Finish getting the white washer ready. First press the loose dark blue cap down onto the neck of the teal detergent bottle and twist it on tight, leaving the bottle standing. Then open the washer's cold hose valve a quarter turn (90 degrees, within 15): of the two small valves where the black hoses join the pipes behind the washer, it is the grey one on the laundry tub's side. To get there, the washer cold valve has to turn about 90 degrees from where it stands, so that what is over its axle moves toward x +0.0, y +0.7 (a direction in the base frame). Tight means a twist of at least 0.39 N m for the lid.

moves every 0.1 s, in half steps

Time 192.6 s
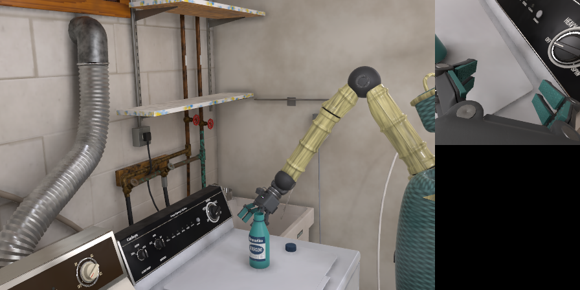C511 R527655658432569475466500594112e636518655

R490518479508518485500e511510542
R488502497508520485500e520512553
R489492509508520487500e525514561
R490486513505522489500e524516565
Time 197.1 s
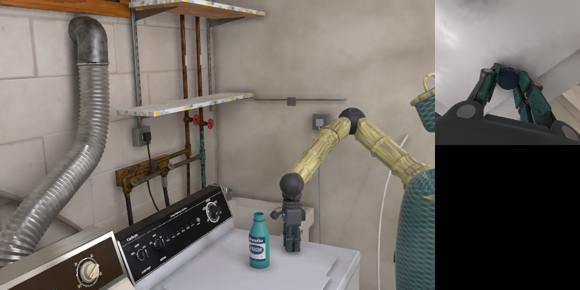C511 R566665635500600500494500600037e644563715

R500500498500500500490
R500492498500500500490
R500474500
R498450498502500504500
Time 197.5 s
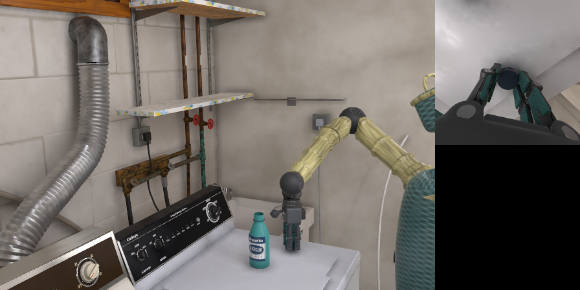C511 R566663635500600500494500600037e645561715

R495428493501500508500e529472497
R489410489501500512500e533468496
R484400484500498516500e535462490
R477394477501498522500e534456484
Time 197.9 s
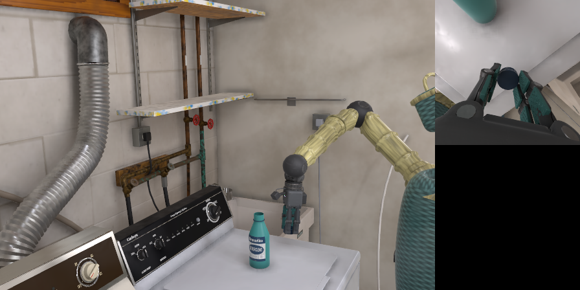C511 R564645633491600500494499600037e652554713

R470394468503498527500e529456479
R462398461501498524500e517458474
R457404455501498522500e504460468
R450412448500498520500
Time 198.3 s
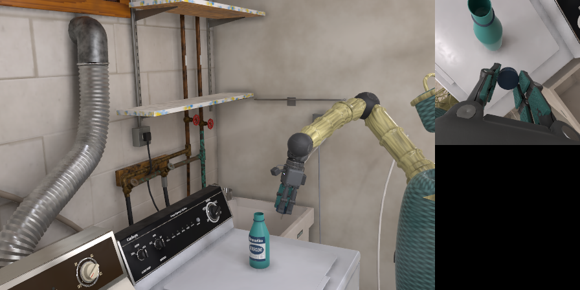C511 R556622625473596501493497600037e656545708

R445422441500498514500
R443438439499498506500
R445458441498498498500e443486453
R453480452497498494500
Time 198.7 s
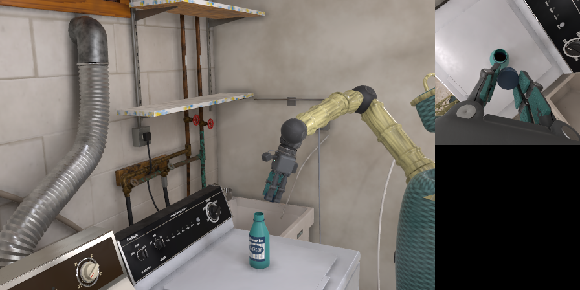C511 R544609613469595501492497600037e647538697

R464494463497498492500
R479500475499498494500
R490500487498498496500
R495502495
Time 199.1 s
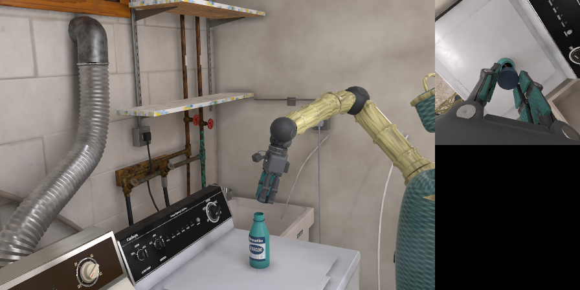C511 R539608607474596499490498600037e639539692

R498502500
hold
hold
hold
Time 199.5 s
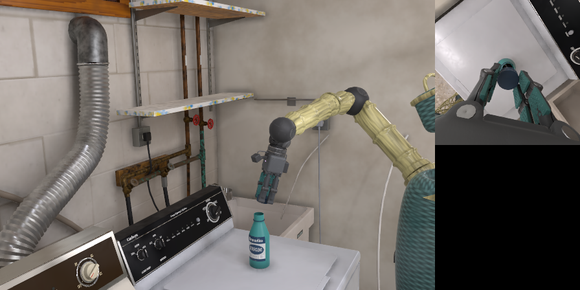C511 R539608607474597498490499599037e639539692

R500500500
hold
R498504498
R496514500
R494526501
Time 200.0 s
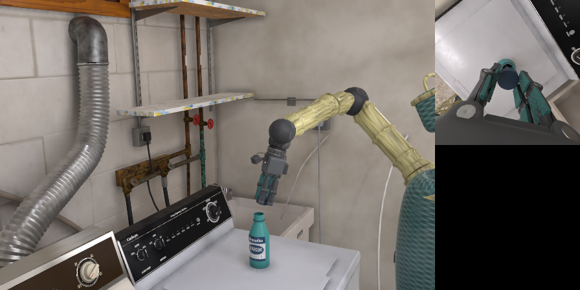C511 R538610607474597498490499599037e638539692

R492532501
R492532499
R494528497
R494522499e488510503
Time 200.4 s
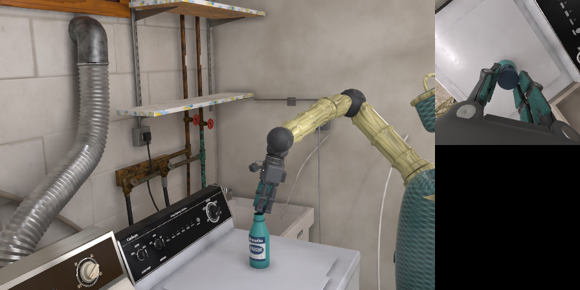C511 R536617607474597499490499599037e636541692

R496514500e490508503
R496508500e492504499
R494504499e494502497
R492502497501500494500e487506492
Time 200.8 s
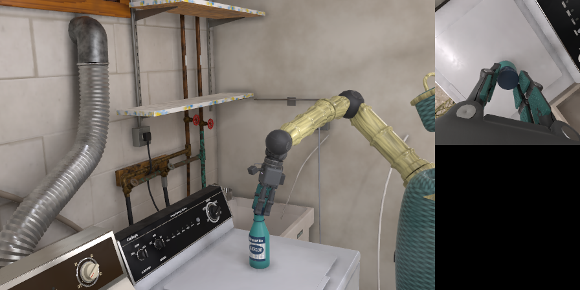C511 R535618607474597499490499599037e634542692

R492504499502500486500e475510487
R494506499503500478500
R494508499501500474500
R496510498501500474500
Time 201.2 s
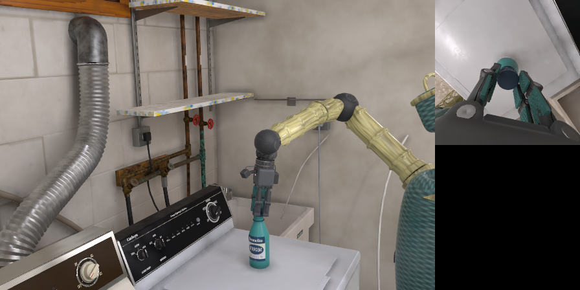C511 R534620607491600499490500599037e628545689

R498512500501500478500
R500514500502500484500
R500518500
R500516500
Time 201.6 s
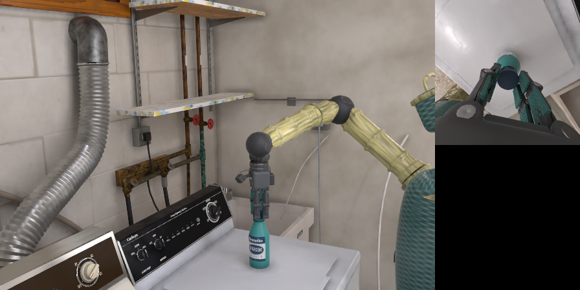C511 R534622607500600500490500599037e623547686

hold
hold
R500520500500530498500
R500522500500562500500e504480482
